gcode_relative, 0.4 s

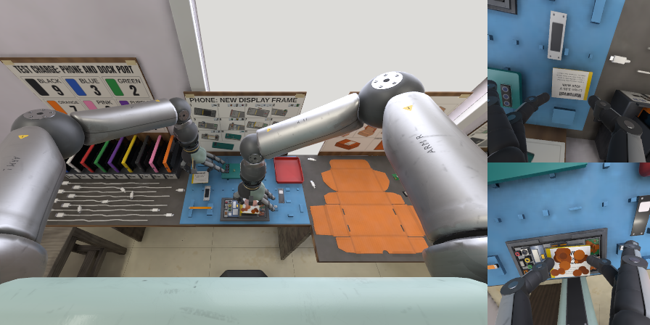R 428 -25 47, 0 0 -100, -6 -100 0, 50, tips 0 -32 145, 23 89 140, 0 36 147, -23 86 141. L 574 191 50, 0 0 -100, -10 100 0, 61, tips 0 40 145, 23 -103 129, 0 -38 147, -23 -103 129. Base. Head 0 54. Camera 129 1 721, 59 0 -81, 0 -100 0

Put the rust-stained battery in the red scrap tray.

T1 G91 G1 X48.0 Y-49.1 Z4.6 A-0.1 B0.0 C-26.0 S35.5
T1 M100 (ring) 0.0 -2.0 1.6
T2 G91 G1 X0.3 Y-0.3 Z-0.1 A0.0 B0.0 C0.0 S60.8
